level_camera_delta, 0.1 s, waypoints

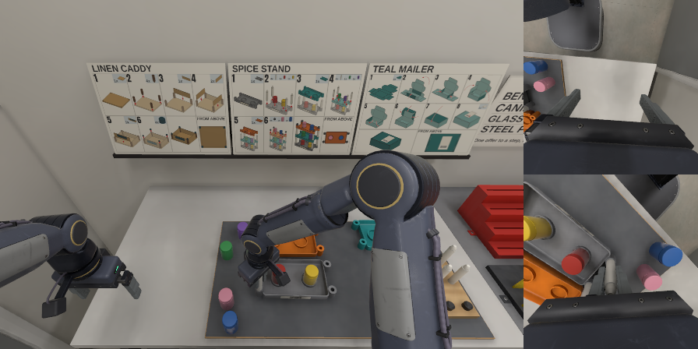R -7 693 329, -1 100 -1, -71 -1 -71, 18. L -347 570 242, 0 100 0, -100 0 0, 110. Base. Head 0 41. Camera 787, 0 66 75, 100 0 0

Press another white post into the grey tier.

R500502500501501499515 L500500500500500500500 E499500
